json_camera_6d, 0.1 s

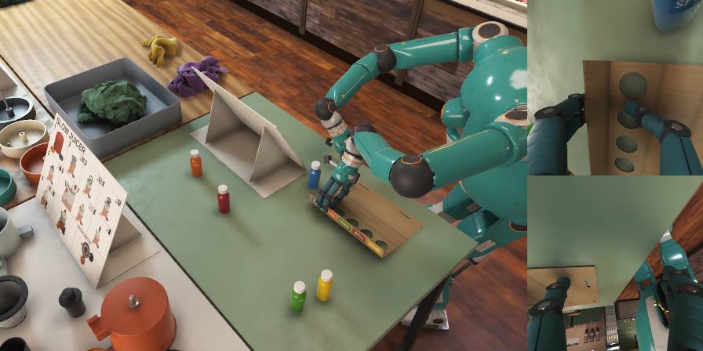R 321 -23 1501, 54 79 28, 63 -60 49, 126, tips 0 -73 146, 12 74 147, -12 74 147. L 199 88 1370, -35 85 40, 68 -7 73, 37, tips 0 22 143, 12 -33 147, -12 -33 147. Base. Camera 1052, 1 -72 -70
{"right": {"position": [0.321, -0.023, 1.501], "rotation": [-0.560, 0.089, 0.824, 0.630, -0.600, 0.493], "gripper": 0.126, "thumb": [0.000, -0.073, 0.146], "index": [0.012, 0.074, 0.147], "middle": [-0.012, 0.074, 0.147]}, "left": {"position": [0.199, 0.088, 1.370], "rotation": [-0.650, -0.529, 0.546, 0.675, -0.072, 0.734], "gripper": 0.037, "thumb": [0.000, 0.022, 0.143], "index": [0.012, -0.033, 0.147], "middle": [-0.012, -0.033, 0.147]}, "base": [0.000, 0.000, 0.000]}

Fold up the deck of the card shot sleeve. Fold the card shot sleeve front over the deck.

{"right": {"position": [0.323, -0.020, 1.507], "rotation": [-0.545, 0.070, 0.835, 0.627, -0.628, 0.461], "gripper": 0.126, "thumb": [0.000, -0.070, 0.147], "index": [0.012, 0.074, 0.147], "middle": [-0.012, 0.074, 0.147]}, "left": {"position": [0.212, 0.054, 1.355], "rotation": [-0.650, -0.528, 0.546, 0.732, -0.242, 0.637], "gripper": 0.042, "thumb": [0.000, 0.030, 0.145], "index": [0.012, -0.030, 0.147], "middle": [-0.012, -0.030, 0.147]}, "base": [0.000, 0.000, 0.000]}
